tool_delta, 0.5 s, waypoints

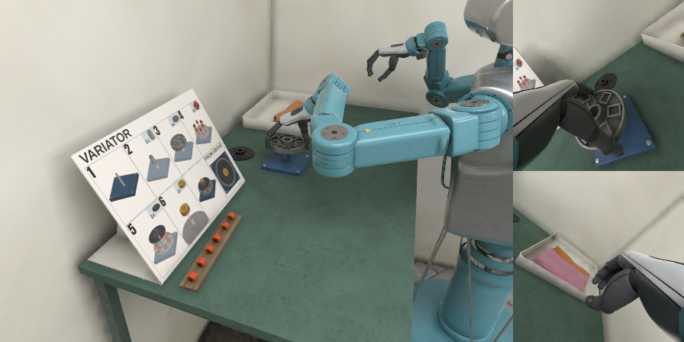R 429 361 1303, -29 94 19, -79 -35 51, 24, tips 15 27 124, 21 66 125, 4 66 125. L 103 494 1013, -2 100 9, 98 4 -18, 96, tips 18 5 125, 22 -119 118, 2 -116 126. Base. Camera 565, 0 50 86, 100 0 0

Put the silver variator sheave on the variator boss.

R500500500500500499500t500500500m500499500 L500500504499501501497t499489502i500504502m501510503 B500500500
